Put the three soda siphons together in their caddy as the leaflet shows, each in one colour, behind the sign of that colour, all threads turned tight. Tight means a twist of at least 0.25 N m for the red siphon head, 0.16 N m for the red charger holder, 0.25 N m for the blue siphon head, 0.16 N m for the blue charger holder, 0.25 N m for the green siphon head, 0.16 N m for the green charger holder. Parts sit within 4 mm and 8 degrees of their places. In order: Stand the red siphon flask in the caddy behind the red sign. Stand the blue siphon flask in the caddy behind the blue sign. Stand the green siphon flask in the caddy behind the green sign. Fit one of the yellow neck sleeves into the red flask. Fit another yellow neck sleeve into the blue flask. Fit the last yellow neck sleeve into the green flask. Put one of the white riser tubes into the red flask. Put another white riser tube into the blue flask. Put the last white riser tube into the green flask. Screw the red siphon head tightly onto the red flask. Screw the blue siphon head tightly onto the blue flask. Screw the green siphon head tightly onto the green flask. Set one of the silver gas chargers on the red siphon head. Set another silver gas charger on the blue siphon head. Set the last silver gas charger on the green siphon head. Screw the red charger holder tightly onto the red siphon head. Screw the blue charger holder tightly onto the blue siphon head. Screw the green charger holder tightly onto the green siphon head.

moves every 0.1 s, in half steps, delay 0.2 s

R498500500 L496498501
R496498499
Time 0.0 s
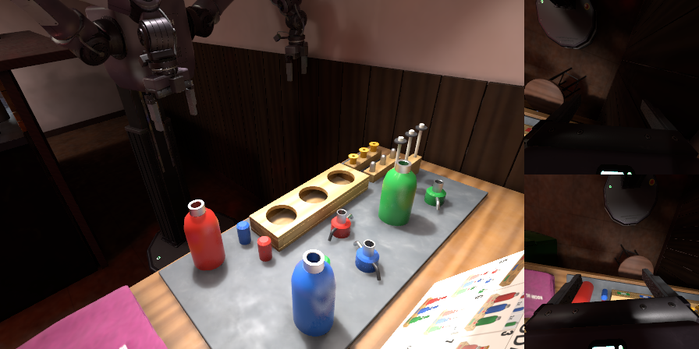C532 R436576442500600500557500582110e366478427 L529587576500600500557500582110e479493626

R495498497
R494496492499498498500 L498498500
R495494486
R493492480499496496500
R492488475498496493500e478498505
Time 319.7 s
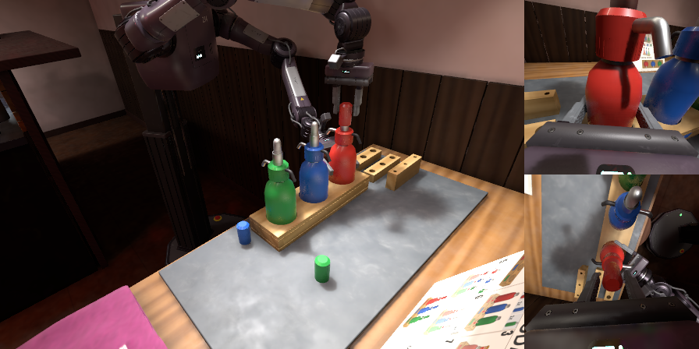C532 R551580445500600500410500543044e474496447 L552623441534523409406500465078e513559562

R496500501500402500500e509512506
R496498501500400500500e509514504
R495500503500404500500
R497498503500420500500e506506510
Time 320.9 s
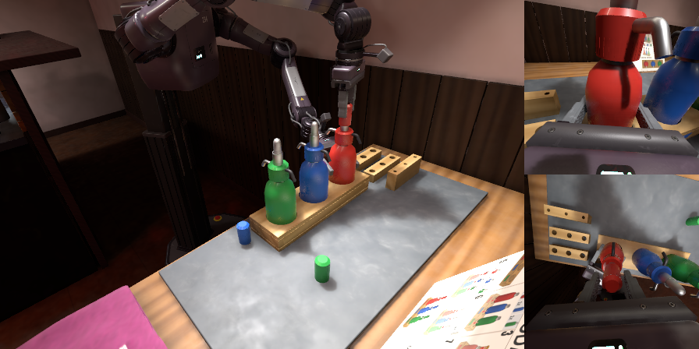C532 R551580445500600500445500417044e474496447 L552623441534523409406500465078e513559562

hold
hold
hold
hold
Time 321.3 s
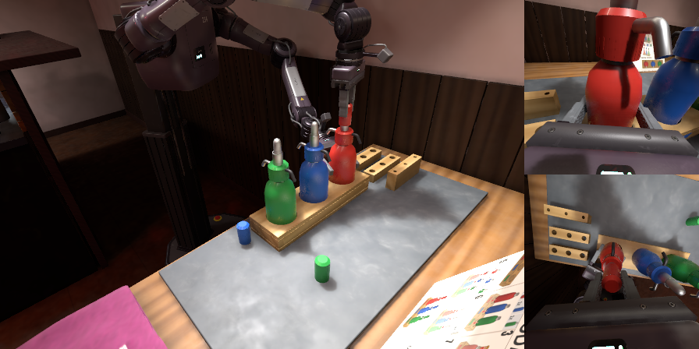C532 R551580445500600500445500417032e474496447 L552623441534523409406500465078e513559562

R495498503500546500500
R495498503500592500500
R497500503500606500500
R497500503500606500500
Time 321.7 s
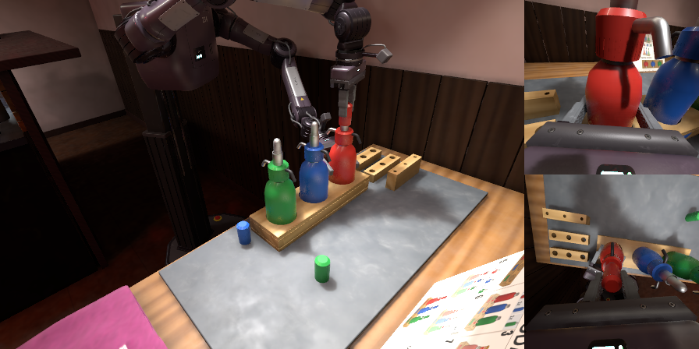C532 R551580445500600500433500425032e474497447 L552623441534523409406500465078e513559562

R495500505500606498500e510516502
R495500505500606498500e507506506 L497498503500500498500
R497500503500606498500e508508508
R499500504500606498500e508506510
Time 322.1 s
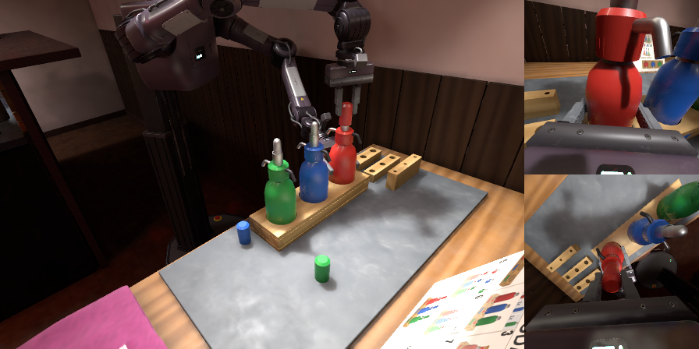C532 R550580445500600500400500498032e475501445 L552623441534523409406499465078e513559562

R499500504500606498500e508506510
R499500504500600498500e506508508
R499500504500572498500
R499500504500542498500
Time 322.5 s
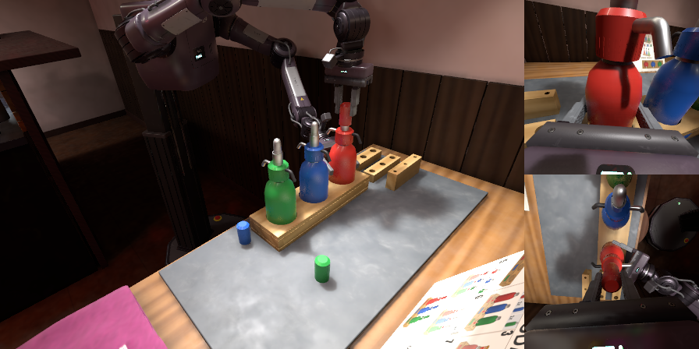C532 R550580445500600499430500571032e475500446 L552623441534523409406499465078e513559562

R500500502500530498500e506506508
R498500501500528498500
R498500501500536500500e504504509
R498500501500546500500
